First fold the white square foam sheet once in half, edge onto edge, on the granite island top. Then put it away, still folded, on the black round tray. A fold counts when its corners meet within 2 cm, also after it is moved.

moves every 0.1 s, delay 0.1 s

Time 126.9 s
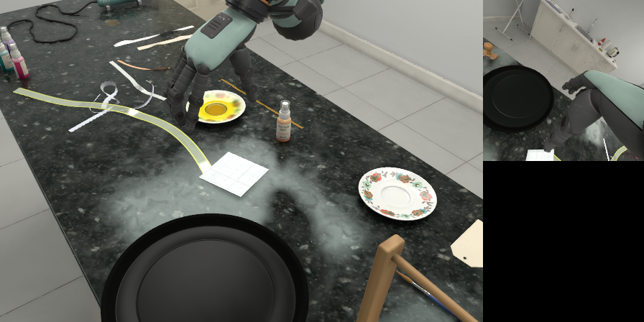C540 R493592389500600500418500442096t515488623i526605624m505606625r484606622l460602603e528588465

hold
B496498500
B486492500
B474485500
B462478499
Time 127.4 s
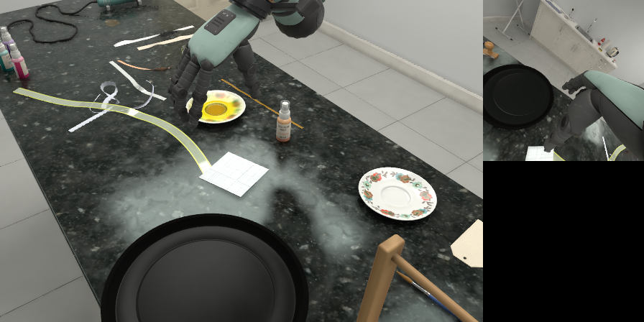C540 R496592394500600500418500442096t515488623i526605624m505606625r484606622l460602603e531588472

B454474499
B451472500
B452473500
B457476499
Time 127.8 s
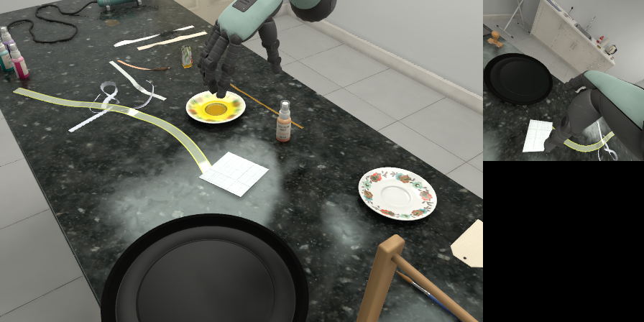C540 R506592417500600500418500442096t515488623i526605624m505606625r484606622l460602603e541588493

B466481499
B478487500
B491495500
hold
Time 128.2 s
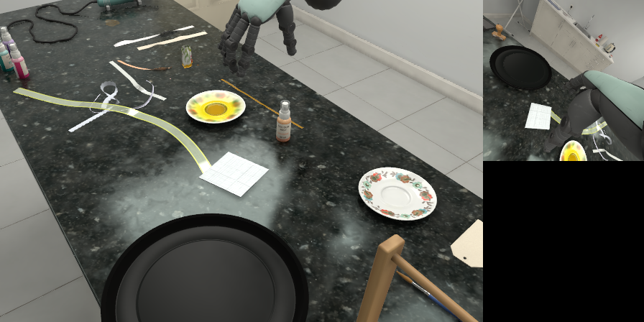C540 R512592428500600500418500443096t515488623i526605624m505606625r484606622l460602603e546588505

hold
hold
hold
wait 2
R501503499500499499500
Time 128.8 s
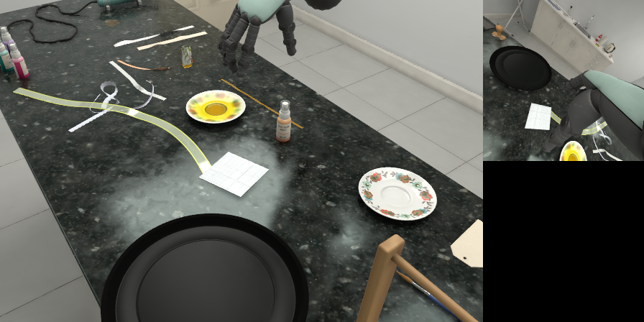C540 R511592427500600500418500443096t515488623i526605624m505606625r484606622l460602603e546588504

R503507496501497497500
R504512494501494496500
R505517491500492495500
R506522490500491493500
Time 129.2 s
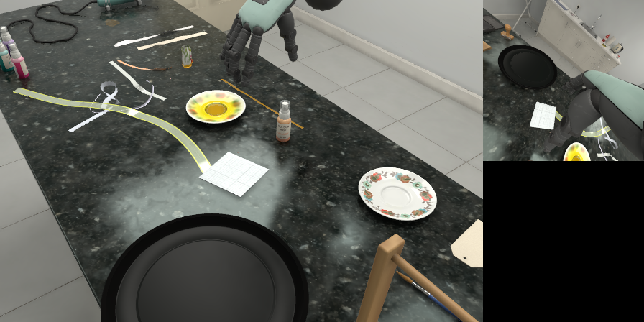C540 R513597425506600501423505436096t515488623i526605624m505606625r484606622l460602603e546589506

R505524488499490493500
R503526488498490494500
R499529489497490495500
R496531489496491497500
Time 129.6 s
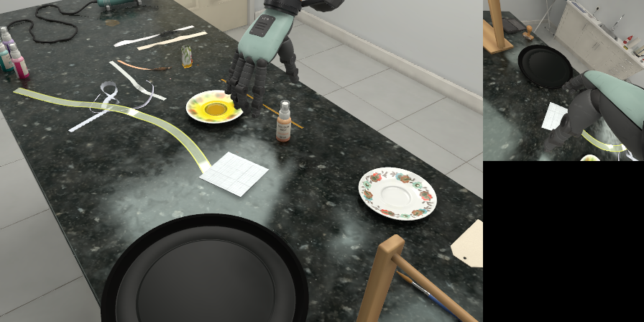C540 R515609419516599501435511425096t515488623i526605624m505606625r484606622l460602603e548591509

R491532491496493500500
R486532495496494502500
R482532499497495504500
R481533504498497506500
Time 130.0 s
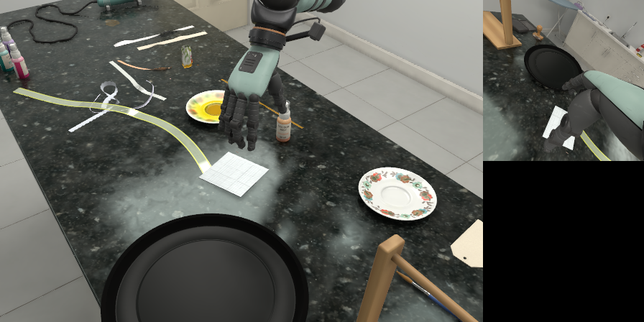C540 R510623416514599498443507418096t515488623i526605624m505606625r484606622l460602603e550594513

R479531507498499507500
R479528509499500507500
R481524510501500507500
R485519509501500507500
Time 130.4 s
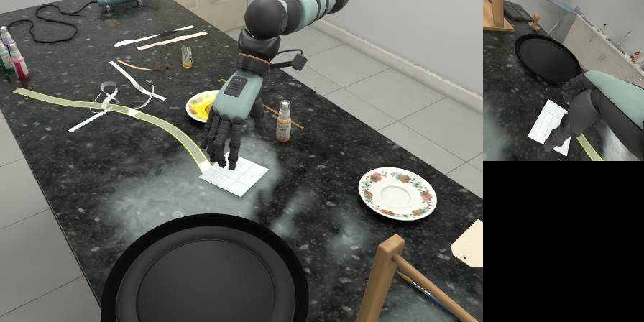C540 R500636420504600497444500417096t515488623i526605624m505606625r484606622l460602603e551596517

R490514507501500505500
R495508505501500503500
hold
R500500500
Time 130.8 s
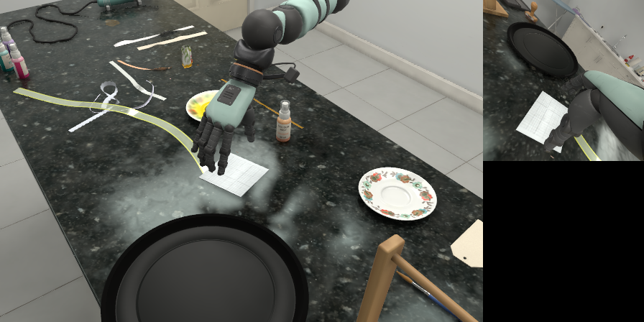C540 R497640422499600498444498417096t515488623i526605624m505606625r484606622l460602603e552596518

hold
hold
R500511500
R500521500
R500522501
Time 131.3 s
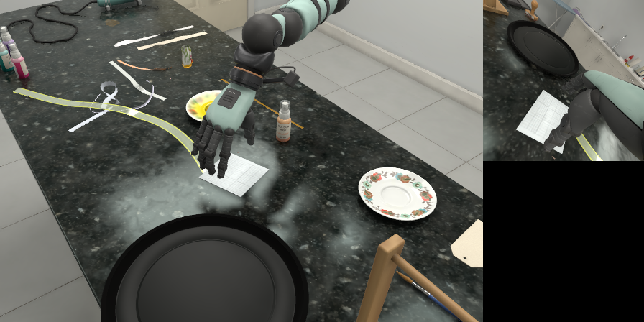C540 R497644422499600499444498417096t515488623i526605624m505606625r484606622l460602603e552596518

R499518500
R499513500
R500509500
R500508500
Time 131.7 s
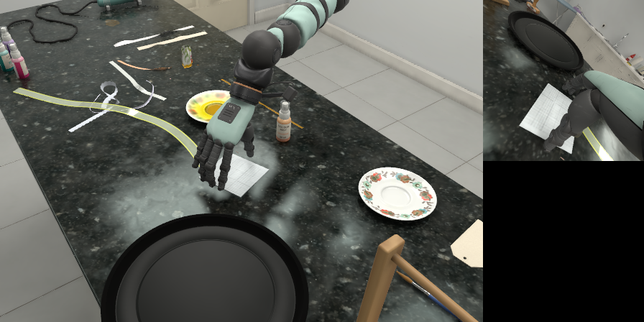C540 R497651422499600498444498417096t515488623i526605624m505606625r484606622l460602603e552596518

R500507500
R500504500
hold
hold
R501500501501500499500
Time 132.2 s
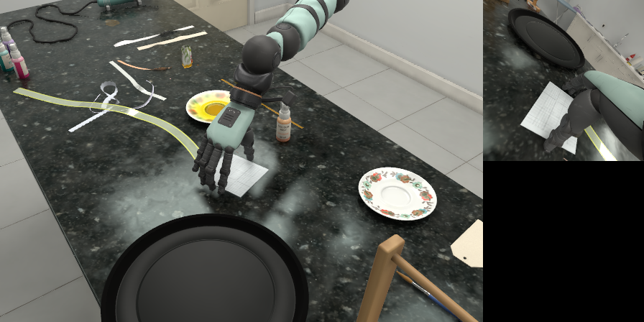C540 R497652422499600498444498417096t515487623i526605624m505606625r484606622l460602603e552596518

R501499501m500501500
R500498500
hold
hold
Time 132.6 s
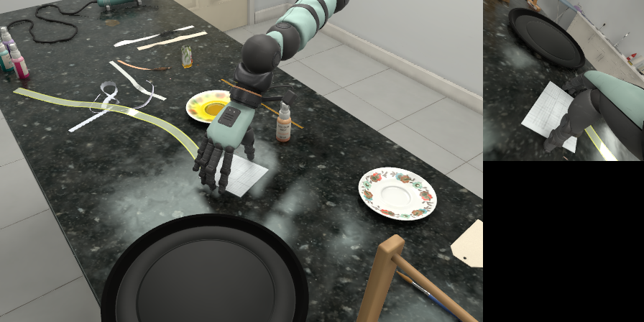C540 R497652422499600499444499417096t515488623i526605624m505607625r484606622l460602603e552596518

hold
Rt500506501m500493500
Rt499516502i500496501m500483501
Rt498529503i498483504m500483501
Rt500531501i498483504m500485501
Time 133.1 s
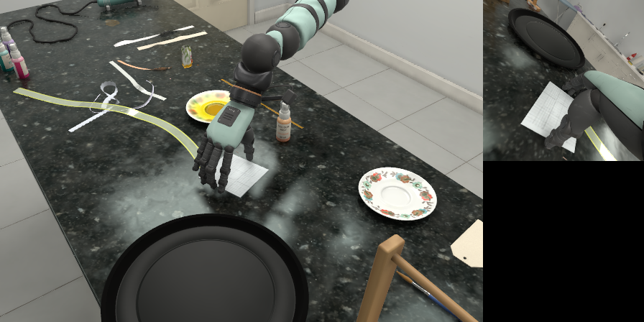C540 R497652422499600499444499417087t515497625i526603625m505597626r484606622l460602603e552596518

Rt501526499i498483502m500486500
Ri499485501m500487500
Rm500488500
Ri499488500m500488500
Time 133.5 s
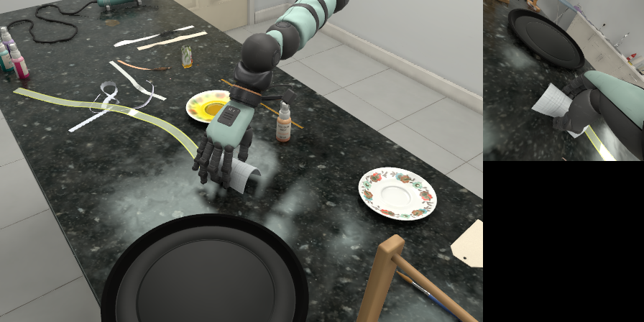C540 R497651422499600499444499417041t515525625i524582629m505580626r484606622l460602603e552596518

Ri499486499m500488499
Ri499486498
R501502501i499489498
hold
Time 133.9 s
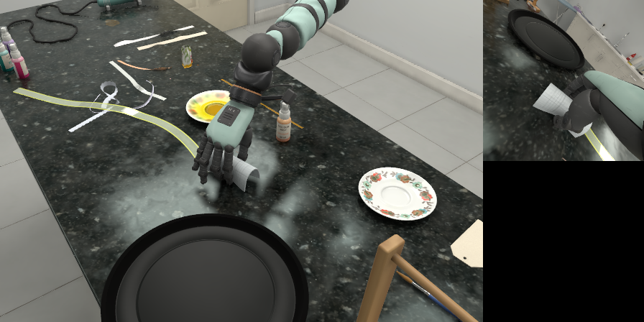C540 R497651422499600499444498417027t515526624i522569628m505567625r484606622l460602603e552596518

Ri500498498
Ri500503499
R500501500501500500500i501506499
Rt500501500i501505499
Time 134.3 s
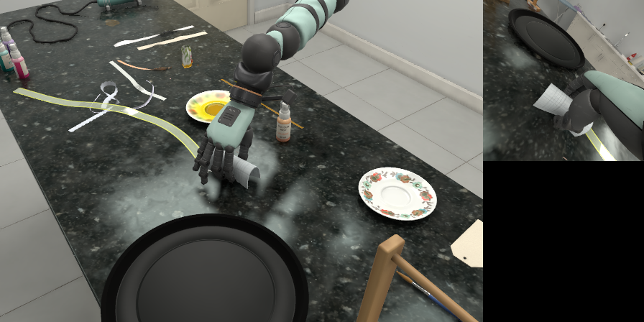C540 R497652422499600499444499417025t515527624i522568626m505567625r484606622l460602603e552596518

Ri500502498
Ri500497499
Rt503490501i501511500m500510500
Rt507478503i502517501m500512501
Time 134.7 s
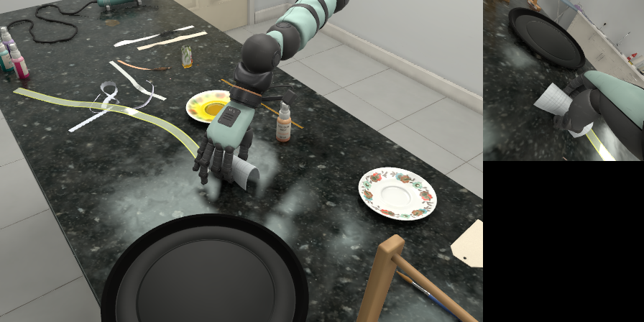C540 R497652422499600500444499417029t515526624i523571625m505568625r484606622l460602603e552596517

Rt510476502i502517501m500515502
Rt510477500i501511501m500516502
Rt504475494i501507500m500515500
Rt495483496i501507500m500515500
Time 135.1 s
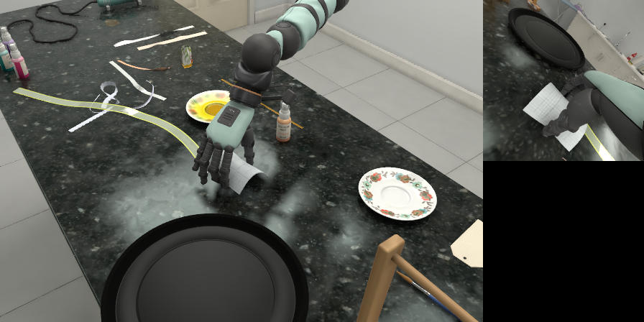C540 R497651422499600499444499417077t526496626i524590626m505586627r484606622l460602603e552596517

Rt491502500i501507499m500516499
Rt492514503i500505500m500517498
Rt496515503i500504500m500516498
Rt498508501i500503500m500510497
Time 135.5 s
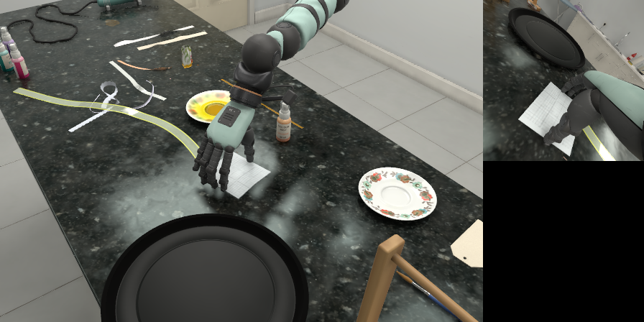C540 R497651422499600500444499417089t517498626i525598626m505606625r484606622l460602603e552596517

Rt499501500m500498500
Rt499496499m500492501
Rt499495499
Rt499495499m500495501
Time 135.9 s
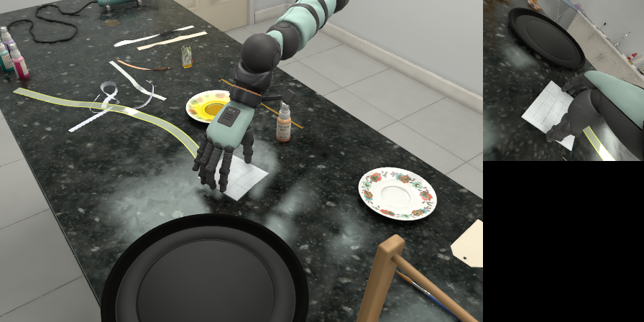C540 R497651422500600500444500417088t516498625i525599625m505602625r484606622l460602603e552596517

R500500501m500498500
R500495501
R501490501
R500488500
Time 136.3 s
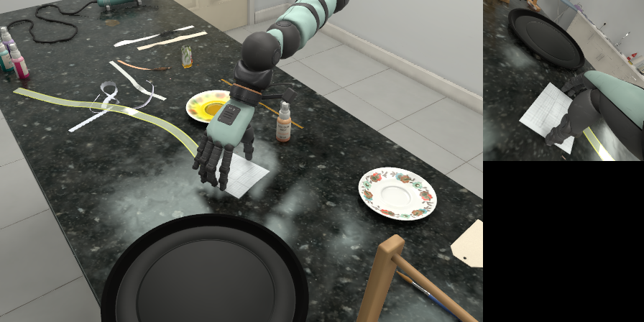C540 R497649422500600500444499417090t515495625i525599625m505600625r484606622l460602603e552596518

R500489500
hold
R500498499
hold
